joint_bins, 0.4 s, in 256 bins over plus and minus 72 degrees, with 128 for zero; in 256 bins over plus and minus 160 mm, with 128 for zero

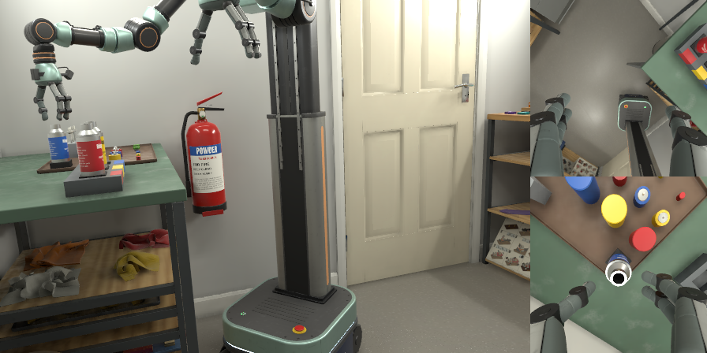R joints 34 23 58 19 -94 -106, 570 -438 1025, 0 0 -100, -8 100 0, 63, tips 0 -41 145, 12 39 146, -12 40 147. L joints 39 -1 77 -1 -115 90, 595 232 1135, 0 0 -100, 0 -100 0, 126, tips 0 75 145, 12 -74 147, -12 -74 147. Torso joints 945. Base. Camera 1306 790 1058, -82 -54 -20, -54 84 -6

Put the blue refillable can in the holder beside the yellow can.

129 126 119 126 137 126 128 128 128 128 128 128 128 128 128 128 128 128 128 128 128 128 255 128 128 128 128 128 128 128 128 128 128 128 128 128
